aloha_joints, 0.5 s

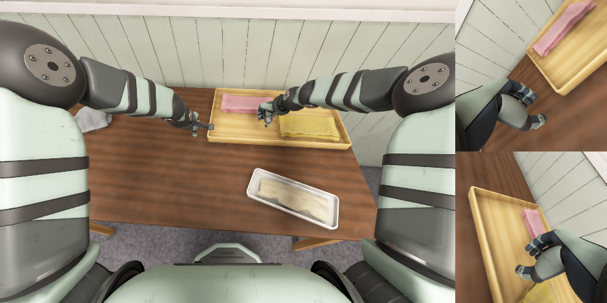R joints 128 15 20 88 7 -9 -34, 620 -149 129, 0 1 -100, 91 42 0, 31, tips 13 18 104, 18 61 105, 4 61 105, -10 61 102. L joints 135 2 21 103 22 5 4, 572 123 125, 0 0 -100, -100 -3 0, 30, tips 13 -18 104, 18 -61 106, 3 -61 105, -10 -61 102. Torso joints 701. Base. Head 0 55. Camera 128 -2 623, 57 0 -82, 0 -100 0
[2.357, 0.042, 0.369, 1.803, 0.387, 0.085, 0.068, 0.38, 0.013, -0.018, 0.104, 0.018, -0.061, 0.106, 0.003, -0.061, 0.105, -0.010, -0.061, 0.102, 2.231, 0.263, 0.354, 1.537, 0.117, -0.149, -0.597, 0.38, 0.013, 0.018, 0.104, 0.018, 0.061, 0.105, 0.004, 0.061, 0.105, -0.010, 0.061, 0.102, 0.701, 0.000, 0.000, 0.000, 0.001, 0.961]

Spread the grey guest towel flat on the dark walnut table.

[2.357, 0.044, 0.368, 1.805, 0.385, 0.086, 0.067, 0.38, 0.013, -0.017, 0.104, 0.018, -0.061, 0.106, 0.003, -0.061, 0.105, -0.010, -0.062, 0.102, 2.232, 0.262, 0.355, 1.537, 0.119, -0.149, -0.596, 0.38, 0.013, 0.018, 0.105, 0.018, 0.061, 0.106, 0.004, 0.061, 0.105, -0.010, 0.061, 0.102, 0.701, 0.020, 0.159, 0.034, 0.000, 0.961]
